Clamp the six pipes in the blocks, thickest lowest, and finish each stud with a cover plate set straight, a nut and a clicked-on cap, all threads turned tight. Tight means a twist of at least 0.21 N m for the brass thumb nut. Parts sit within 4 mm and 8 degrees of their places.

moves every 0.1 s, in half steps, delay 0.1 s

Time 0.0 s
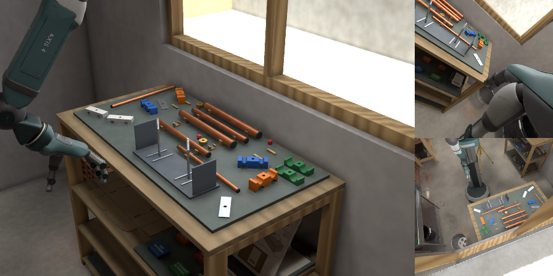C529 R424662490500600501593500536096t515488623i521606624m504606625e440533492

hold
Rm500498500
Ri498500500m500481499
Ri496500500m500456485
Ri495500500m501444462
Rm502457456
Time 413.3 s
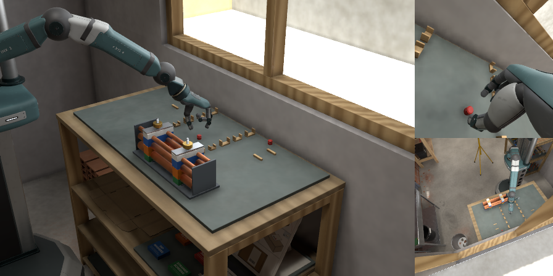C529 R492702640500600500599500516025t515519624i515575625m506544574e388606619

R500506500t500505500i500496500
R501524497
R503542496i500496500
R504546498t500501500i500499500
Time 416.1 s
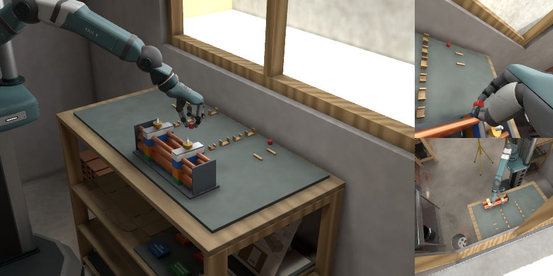C529 R487674586501600500599499486003t516534623i516560624m507545563e377587599

R494492420500512500500
R494498445500508500500
R496500471
hold
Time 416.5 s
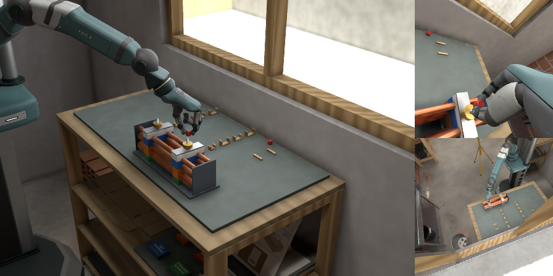C529 R485672571500600500597500477003t516534623i516560624m507545563e376587593

hold
hold
R497500499500500500500
R497502499500502500500
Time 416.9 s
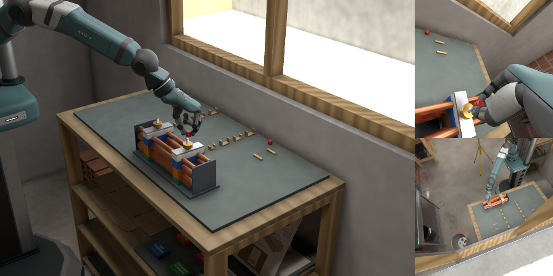C529 R485672571500600500597500477003t516534623i516560624m507545563e376588592

R497504499502502499500
R497506499502504499500
R497506499
R499506498502502499500
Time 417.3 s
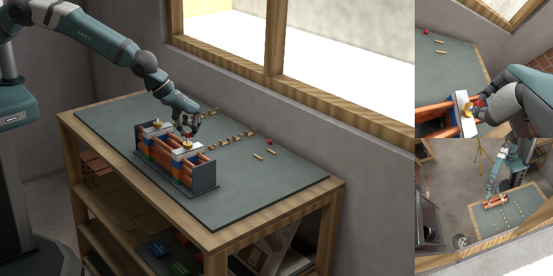C529 R485673571500600501597500476003t516534623i516560624m507545563e376587592

R499508498502502499500
R500510500
R498510501
R498510501
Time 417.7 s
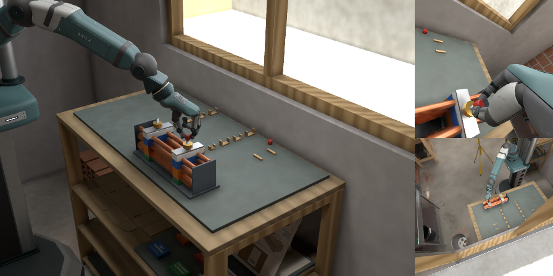C529 R485675570501600502597500475003t516534623i516560624m507545563e376588592

R500510500
hold
R499502498
hold
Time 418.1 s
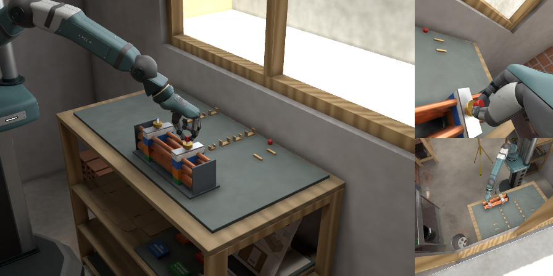C529 R485676571501600502597500475003t516534623i516560624m507545563e377588592

hold
Rt501505499i500496499
Rt500501500i500499500
R500498500t500499500i500501500
R500490500
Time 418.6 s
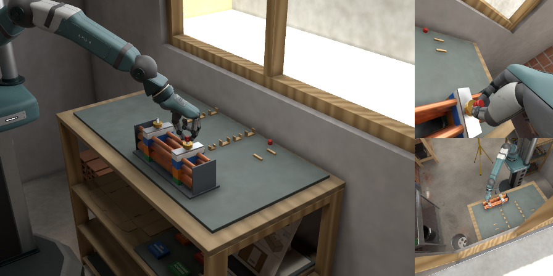C529 R485676571501600502597500475004t516534623i516560624m507545563e377588592

R500480500
R502476499
R504480500
hold
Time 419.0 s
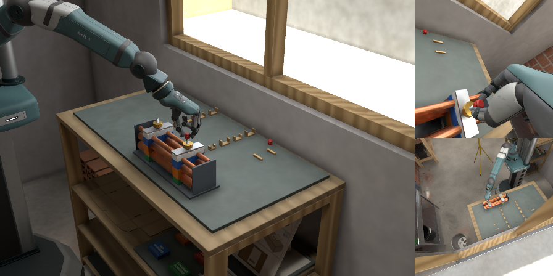C529 R485673570501600502597500475005t516532623i516561624m507545563e376587592

hold
hold
Rt500501500m500499511
Rt500509498i500493498m500499508
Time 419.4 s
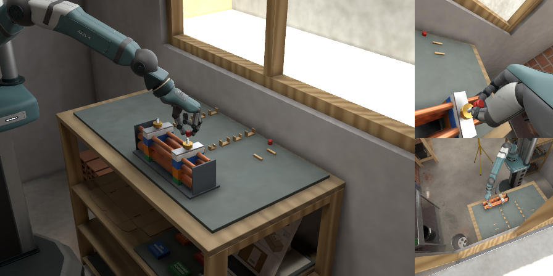C529 R485672570501600502597500475005t516532623i516561624m507544563e376587592

Rt501516495i502486495m500500504
Rt501516495i502485495m500500497
hold
R500504500i502485495m500500497
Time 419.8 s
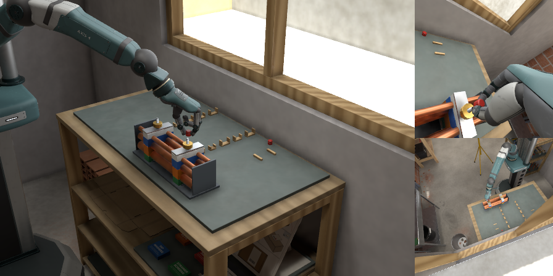C529 R485672571501600502597500475001t515535623i516560624m507544569e376587592

R500508500t502515495m500500497
R500512500t502516495m500500497
R498512501m500500497
R498512501
